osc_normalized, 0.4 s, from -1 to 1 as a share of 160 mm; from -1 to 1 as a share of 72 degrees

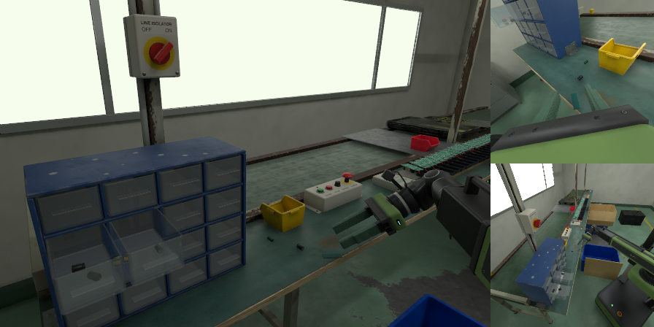R 272 -626 62, 83 12 -55, 15 -99 0, 57. Camera 401 88 493, 16 -93 -33, -99 -17 0

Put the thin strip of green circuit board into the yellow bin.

[-0.001, 0.000, -0.090, 0.002, -0.013, 0.000, -0.04]
